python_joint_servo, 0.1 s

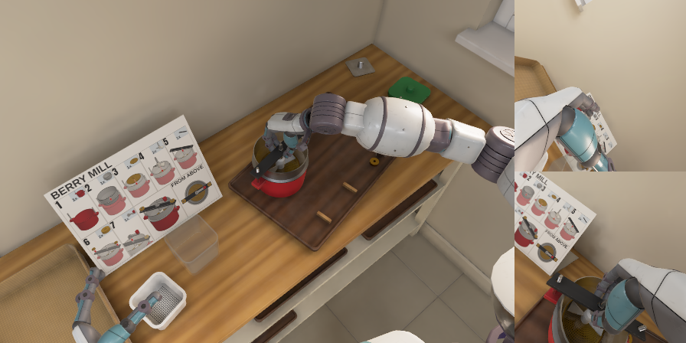R joints 84 24 -71 94 48 -67 37, 773 91 161, 3 4 -100, 86 50 4, 26, tips 21 34 153, 33 81 155, 9 81 154. L joints -1 17 63 131 85 -58 62, 419 559 345, 76 -65 8, -65 -75 12, 119, tips 21 13 152, 30 -130 154, 6 -130 154. Torso joints 525. Base. Camera 65 381 1146, 54 -17 -82, -32 -95 -2
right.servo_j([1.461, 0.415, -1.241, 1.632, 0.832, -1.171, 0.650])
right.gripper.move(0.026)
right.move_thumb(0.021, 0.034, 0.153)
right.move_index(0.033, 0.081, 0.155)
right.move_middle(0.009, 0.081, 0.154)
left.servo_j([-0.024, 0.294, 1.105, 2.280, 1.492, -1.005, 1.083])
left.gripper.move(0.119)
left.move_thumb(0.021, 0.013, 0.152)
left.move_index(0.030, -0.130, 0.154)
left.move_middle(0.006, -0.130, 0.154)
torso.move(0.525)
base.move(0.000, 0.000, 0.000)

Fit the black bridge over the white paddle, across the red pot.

right.servo_j([1.462, 0.415, -1.241, 1.632, 0.834, -1.173, 0.650])
right.gripper.move(0.011)
right.move_thumb(0.022, 0.042, 0.151)
right.move_index(0.033, 0.076, 0.154)
right.move_middle(0.009, 0.077, 0.153)
